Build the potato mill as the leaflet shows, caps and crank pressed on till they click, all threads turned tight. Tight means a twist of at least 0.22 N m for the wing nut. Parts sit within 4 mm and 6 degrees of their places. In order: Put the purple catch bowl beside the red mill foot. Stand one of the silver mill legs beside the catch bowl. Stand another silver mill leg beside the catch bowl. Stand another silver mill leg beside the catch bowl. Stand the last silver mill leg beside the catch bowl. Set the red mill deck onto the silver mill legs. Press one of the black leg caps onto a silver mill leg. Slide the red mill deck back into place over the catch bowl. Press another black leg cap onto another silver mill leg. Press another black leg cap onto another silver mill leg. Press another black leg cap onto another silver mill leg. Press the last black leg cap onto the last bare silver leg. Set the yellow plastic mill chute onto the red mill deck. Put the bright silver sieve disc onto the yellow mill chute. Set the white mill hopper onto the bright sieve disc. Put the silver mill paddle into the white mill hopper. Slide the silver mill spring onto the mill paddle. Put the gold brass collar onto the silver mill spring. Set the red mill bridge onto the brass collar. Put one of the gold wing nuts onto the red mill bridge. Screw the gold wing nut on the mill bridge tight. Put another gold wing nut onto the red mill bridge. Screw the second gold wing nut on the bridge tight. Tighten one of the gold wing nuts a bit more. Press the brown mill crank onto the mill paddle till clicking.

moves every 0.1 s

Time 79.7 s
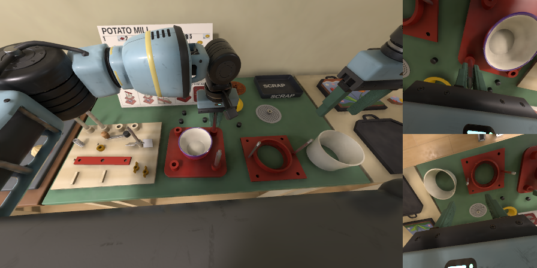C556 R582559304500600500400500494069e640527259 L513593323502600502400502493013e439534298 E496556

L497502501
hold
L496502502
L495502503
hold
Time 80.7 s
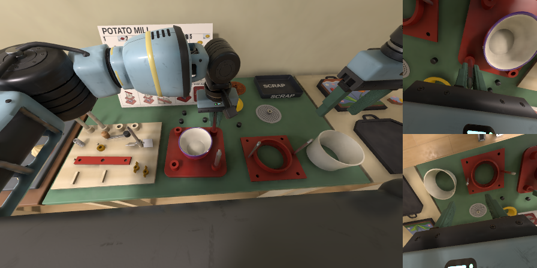C556 R582559304500600500400500494069e640527259 L513593324502600501400502493013e440535298 E496556

hold
L500502500
L501502500
hold
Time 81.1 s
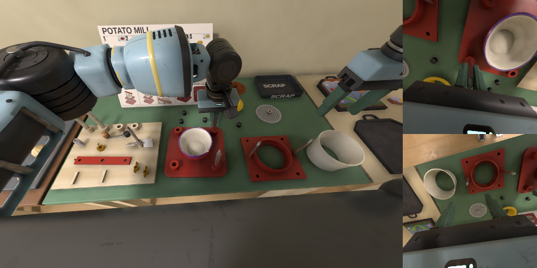C556 R582559304500600500400500494069e640527259 L513593323501600501400501493013e440534298 E496556

L500502500
L500502501500500499500
hold
L501502502
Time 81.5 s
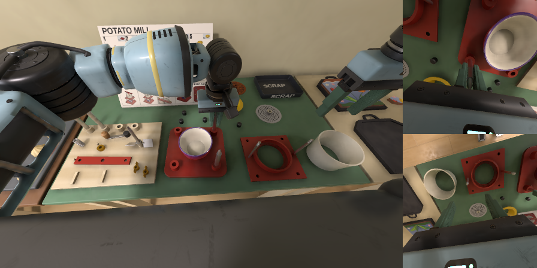C556 R582559304500600500400500494069e640527259 L513593324501600501400501493013e440534298 E496556

L501502503
hold
L502501504
hold
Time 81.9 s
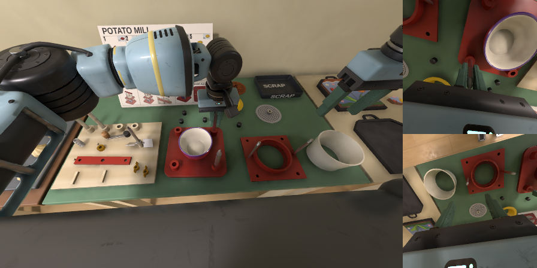C556 R582559304500600500400500494069e640527259 L514593324500600500400500493013e441535298 E496556

L503502505
hold
L502501503
L501502502
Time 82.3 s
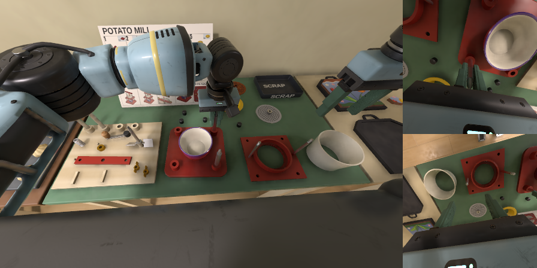C556 R582559304500600500400500494069e640527259 L514593324500600500400500493013e442535298 E496556

L500502501
L499501500
L499501499
L499502499
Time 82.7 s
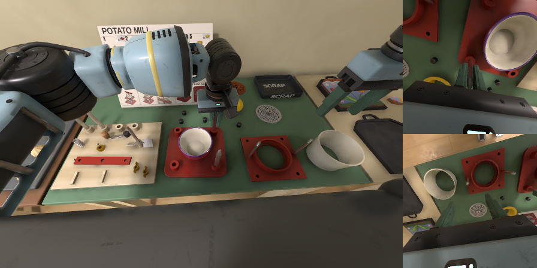C556 R582559304500600500400500494069e640527259 L513593323502600501400502493013e440535298 E496556

L499502499500499500500
hold
hold
L500502500
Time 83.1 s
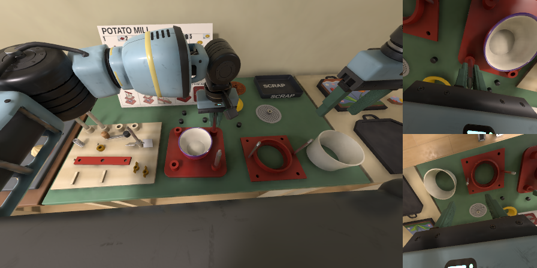C556 R582559304500600500400500494069e640527259 L513593323502600502400502492013e439535298 E496556

L501502500
L501502499
L502502500
L502502500
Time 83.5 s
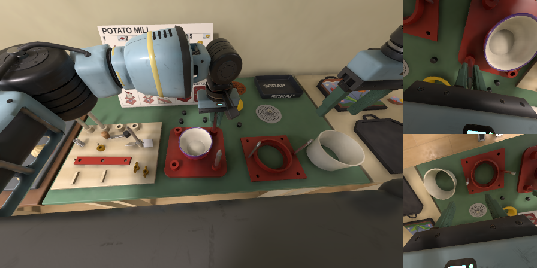C556 R582559304500600500400500494069e640527259 L514593324501600502400501492013e440535298 E496556

L503501499
L504502499
L505501499
L505502498
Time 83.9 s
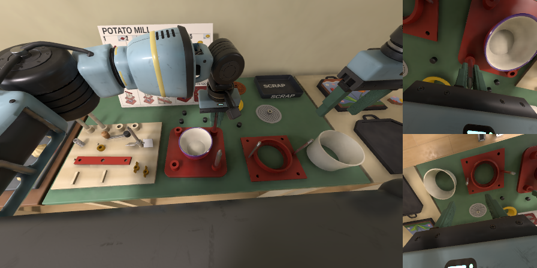C556 R582559304500600500400500494069e640527259 L514593323499600502400500491013e442534298 E496556

L506501498
hold
L505502498
L504501498
L502501498
L501502498
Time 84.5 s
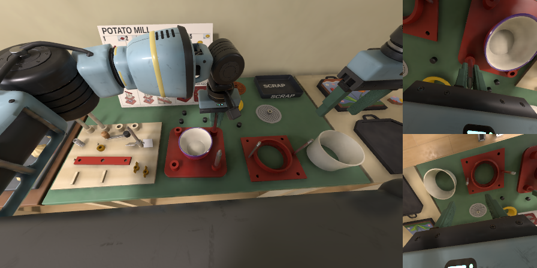C556 R582559304500600500400500494069e640527259 L514593323500600502400500492013e441534298 E496556

L500502499
L500501499
L500502499
L500502500
